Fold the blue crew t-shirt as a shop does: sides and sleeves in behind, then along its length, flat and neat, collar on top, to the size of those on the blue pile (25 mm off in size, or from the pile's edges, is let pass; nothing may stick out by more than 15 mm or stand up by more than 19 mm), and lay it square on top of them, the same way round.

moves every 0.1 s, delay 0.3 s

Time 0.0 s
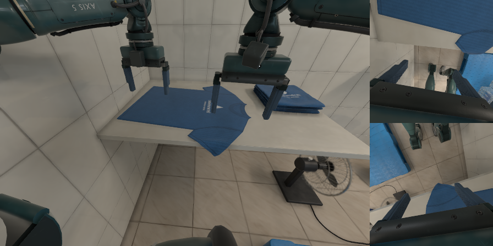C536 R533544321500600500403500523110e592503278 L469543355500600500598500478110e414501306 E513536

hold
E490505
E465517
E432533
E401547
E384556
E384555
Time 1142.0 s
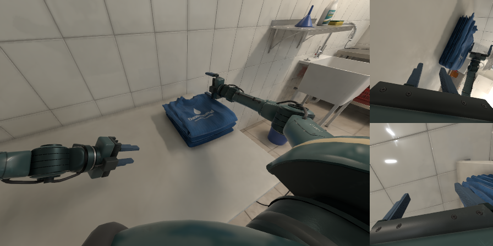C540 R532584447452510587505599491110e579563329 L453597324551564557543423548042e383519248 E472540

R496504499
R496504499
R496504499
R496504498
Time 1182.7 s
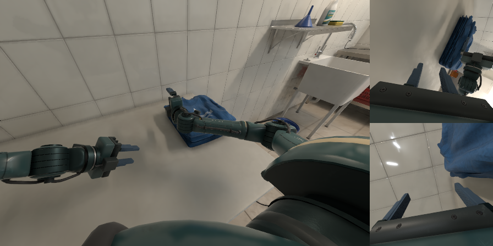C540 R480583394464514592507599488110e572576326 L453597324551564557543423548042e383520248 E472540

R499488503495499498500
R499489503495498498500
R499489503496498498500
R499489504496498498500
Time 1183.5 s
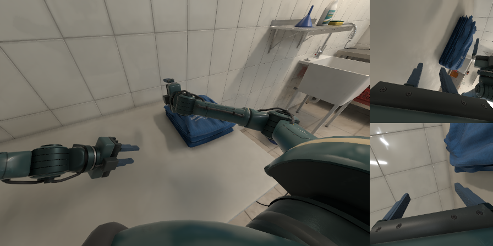C540 R479573396462527588513596476110e572568330 L453597324551564557543423548042e383520248 E472540

R500496503e500492503
Re500497501
hold
hold
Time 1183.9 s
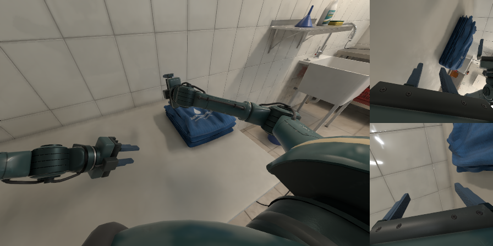C540 R479570397461530587515595473110e572564332 L453597324551564557543423547042e383519248 E472540

R508502502501500501500
R516504504503499502500
R519505505503498502500
R518505505503498502500
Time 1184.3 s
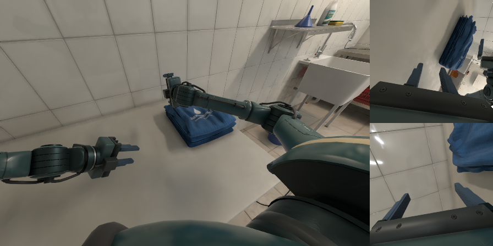C540 R480570398461530587514595474110e573564331 L453597324551564557543423547042e384519248 E472540

R516505504503499503500
R515506504503499503500
R513506504504498502500
R511506504504498502500
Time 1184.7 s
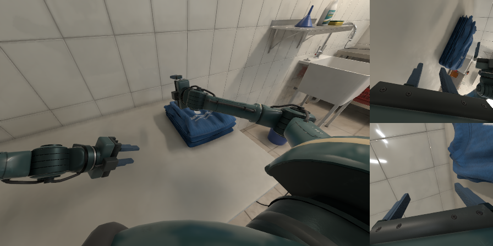C540 R488573400458524587512597479110e581565327 L453597324551564557543423548042e383520248 E472540

R509506503503499503500
R507506501503499503500
R504507500503499502500
R502508500502499501500
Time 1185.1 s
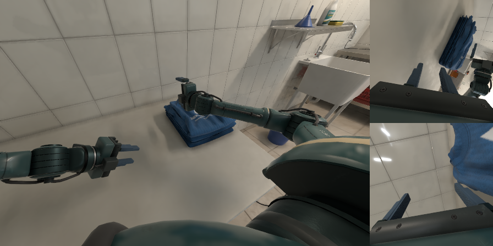C540 R493575401455518587508598484110e586566324 L453597324551564557543423548042e383520248 E472540

R500508500501499501500
R500509500
R500510500501500500500
R501510500
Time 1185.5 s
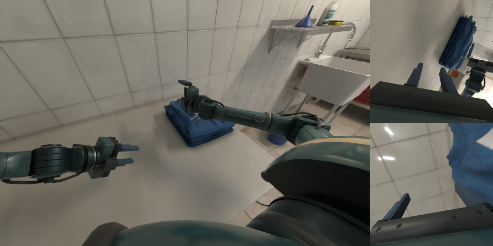C540 R494579401453514587506599488110e588568322 L453597324551564557543423548042e383519248 E472540

R501509500501500501500
R500509499
R499508499
R499506500
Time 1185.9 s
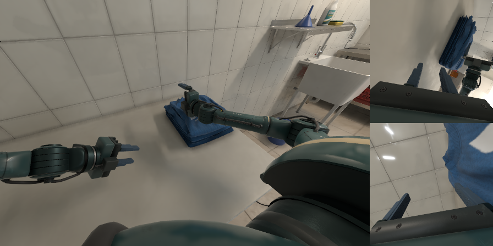C540 R494583401453513587506599489110e587571321 L453597324551564557543423548042e383519248 E472540

R499506499
R498506499
R497505499
R497505498
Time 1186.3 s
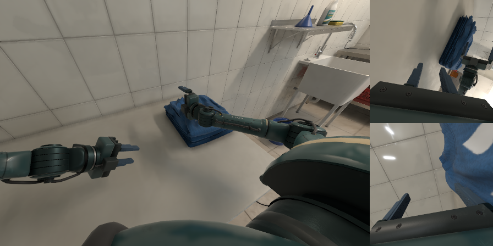C540 R494586401453512587506599489110e587573320 L453597324551564557543423548042e383520248 E472540

R497505498
R496504498
R496503498
R496503498
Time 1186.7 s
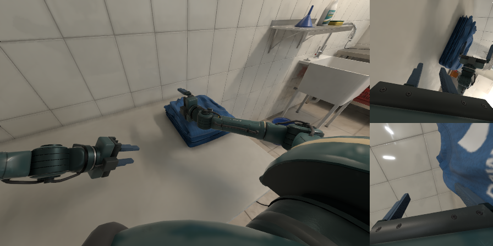C540 R493588400453512587506599489110e586574320 L453597324551564557543423548042e383520248 E472540

R496503498
R496502498
R496502498
R496502498
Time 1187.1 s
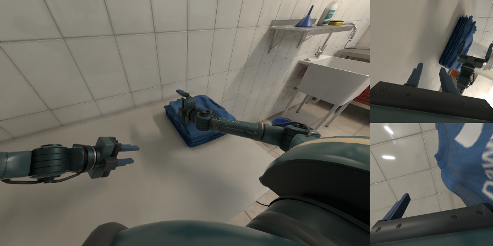C540 R491589399453512587506599489110e584576320 L453597324551564557543423548042e383520248 E472540

R496502498
R496502497
R495501497
R495501497
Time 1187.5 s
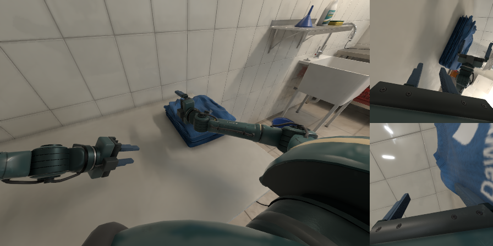C540 R489590398453512587506599489109e583577321 L453597324551564557543423547042e383520248 E472540

R495501498
R495501498e497499503
hold
R499500499
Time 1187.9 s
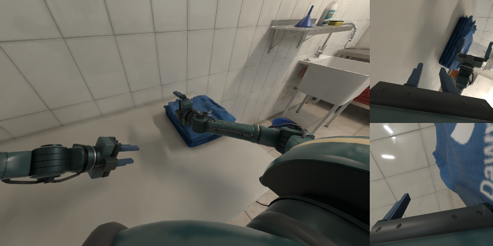C540 R487590397453512587506599489109e582578321 L453597324551564557543423548042e383520248 E472540

hold
hold
hold
hold
R500502500
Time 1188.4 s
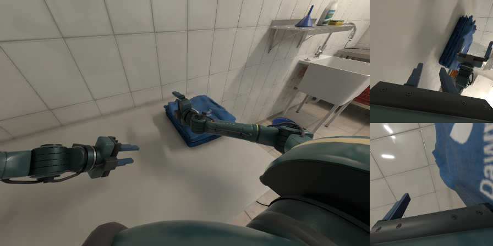C540 R487590397453512587506599489109e582577321 L453597324551564557543423547042e383519248 E472540

hold
R499502500
R499502500
R500503500
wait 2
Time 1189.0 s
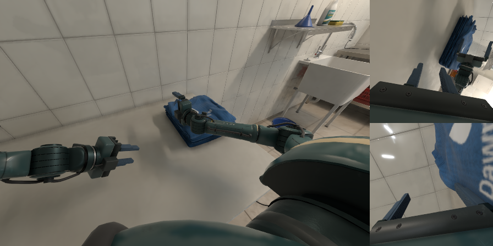C540 R487591397453512587506599489109e581577321 L453597324551564557543423547042e383519248 E472540

R499502500
hold
R500502500
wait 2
R500497500
R500494500
R499491500
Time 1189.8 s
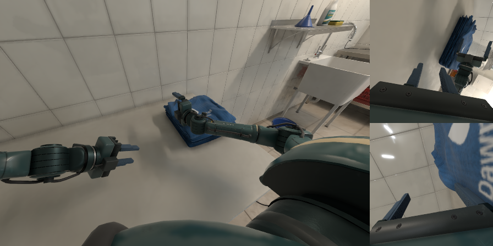C540 R487591397453512587506599489109e581577321 L453597324551564557543423547042e383519248 E472540

R500487501
R500485501
R500485502
R500484504499500499500
